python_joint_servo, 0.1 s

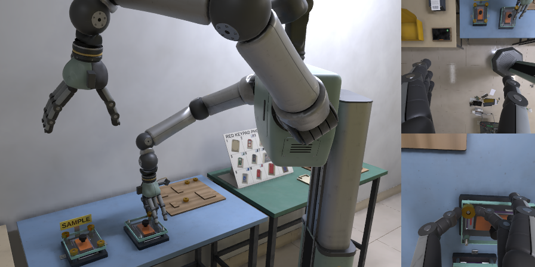R joints 60 42 -86 77 -69 -18 -8, 525 -289 842, -1 -1 -100, -63 78 0, 21, tips 0 -20 144, 23 79 145, 0 19 146, -23 83 143. L joints 143 37 -124 86 -79 39 164, 592 258 1387, 20 -17 -97, -87 -49 -9, 126, tips 0 76 145, 23 -74 147, 0 -74 147, -23 -74 147. Torso joints 882. Base. Camera 337 1012 1588, -2 -96 -29, -100 1 1
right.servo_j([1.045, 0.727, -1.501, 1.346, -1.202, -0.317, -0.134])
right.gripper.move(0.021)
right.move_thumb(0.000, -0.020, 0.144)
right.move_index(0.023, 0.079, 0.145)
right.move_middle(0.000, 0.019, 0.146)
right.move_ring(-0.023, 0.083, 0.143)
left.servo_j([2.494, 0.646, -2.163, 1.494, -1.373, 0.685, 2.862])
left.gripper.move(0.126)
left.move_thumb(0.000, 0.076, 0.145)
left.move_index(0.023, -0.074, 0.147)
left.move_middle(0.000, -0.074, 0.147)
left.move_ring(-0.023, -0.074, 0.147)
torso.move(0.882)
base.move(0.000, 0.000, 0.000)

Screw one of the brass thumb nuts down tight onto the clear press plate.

right.servo_j([1.045, 0.726, -1.501, 1.345, -1.201, -0.317, -0.137])
right.gripper.move(0.006)
right.move_thumb(0.000, -0.018, 0.143)
right.move_index(0.023, 0.078, 0.145)
right.move_middle(0.000, 0.016, 0.145)
right.move_ring(-0.023, 0.084, 0.142)
